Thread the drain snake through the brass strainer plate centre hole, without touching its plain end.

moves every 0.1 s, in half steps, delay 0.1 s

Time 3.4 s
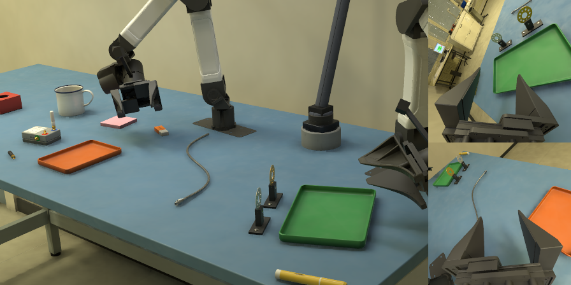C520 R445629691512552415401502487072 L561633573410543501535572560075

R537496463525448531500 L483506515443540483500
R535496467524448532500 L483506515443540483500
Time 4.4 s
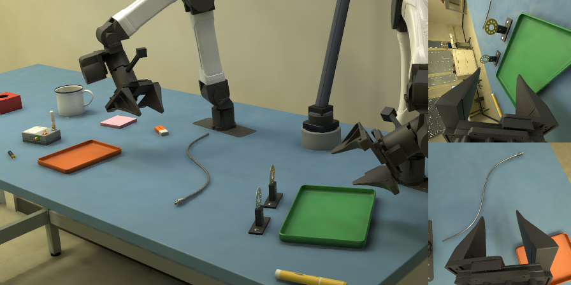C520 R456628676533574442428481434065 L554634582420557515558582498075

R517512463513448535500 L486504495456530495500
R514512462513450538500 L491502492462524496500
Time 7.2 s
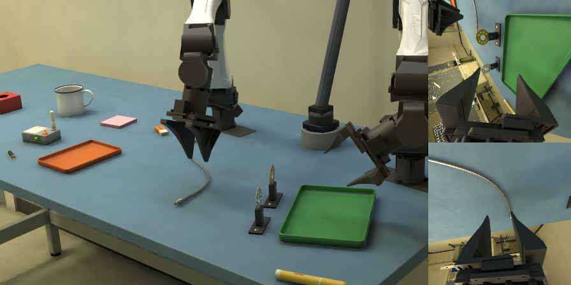C520 R487642626479589460580493441044 L552636585424562518557577471075

R481536467487492527500
R483524473
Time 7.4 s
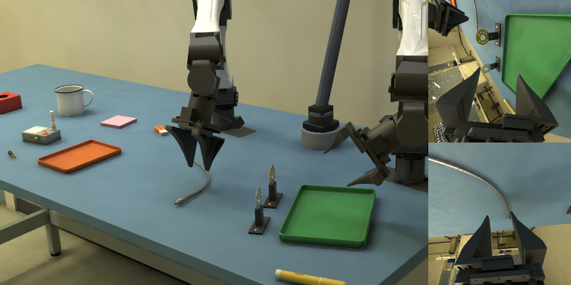C520 R487646624474586457583498444044 L552636585424562518557577471075

hold
hold
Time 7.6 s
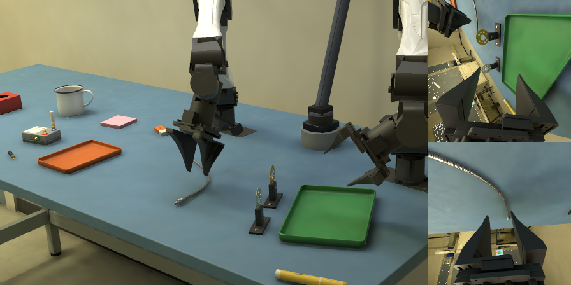C520 R486647623471584454584500445044 L552636585424562518557577471075

R497516492
R506516481501502504500
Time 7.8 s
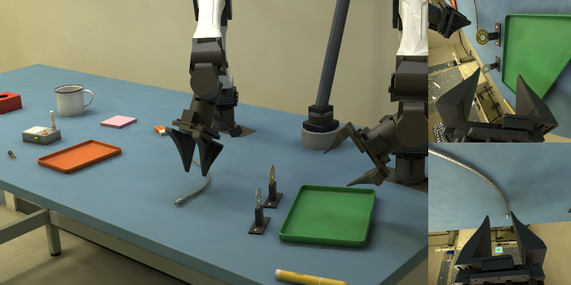C520 R485647621469582452584499445044 L552636585424562518557577471075

R512518469500502503500
R506542471501502504500
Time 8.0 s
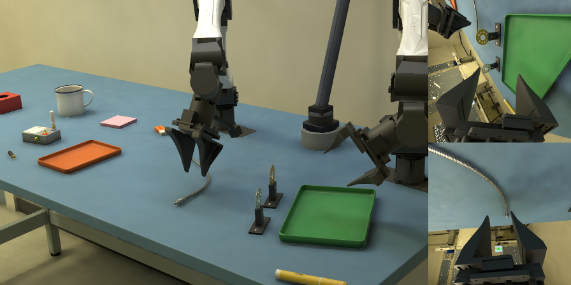C520 R485647621469582452584500445044 L552636585424562518557577471075

R495560476502502503500
R488562484501504504500
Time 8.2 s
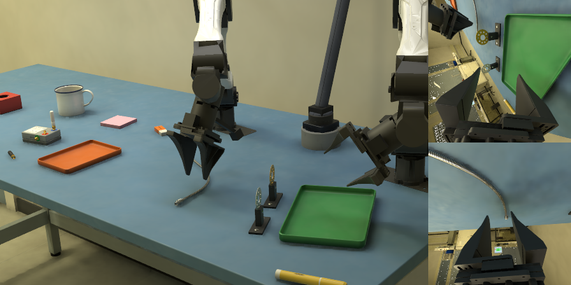C520 R486649620469583453584501446044 L552636585424562518557577471075

R485560486
R487552489
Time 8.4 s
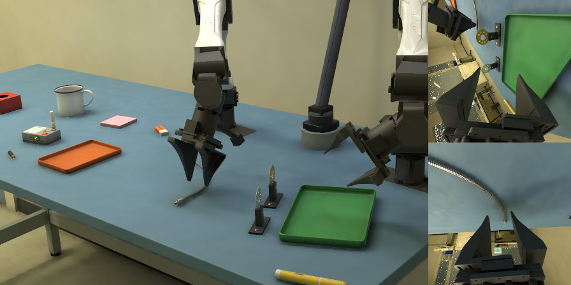C520 R486652619469583454584501446044 L552636585424562518557577471075

R488544494
hold
